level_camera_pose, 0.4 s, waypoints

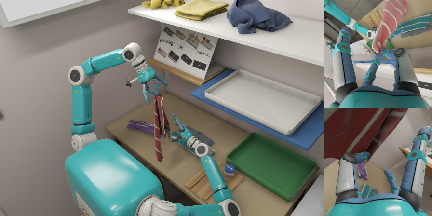R -23 907 1055, -68 -13 72, 73 0 68, 51, tips 0 -32 123, 93 0 112, 0 32 123, -93 0 111. L -75 656 1008, 44 87 -22, -72 49 48, 0, tips 0 17 122, 75 0 122, 0 5 122, -75 0 122. Base. Camera 1153, -5 59 80, 100 8 0
R494727514432487572573500568051t500500500i500500500m500500500r500500500 L481664502544587478428549548000t500500500i500500500m500500500r500500500 B500500500

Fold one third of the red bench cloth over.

Ri503500497r497500497 Lt500486492m500520485r499500500
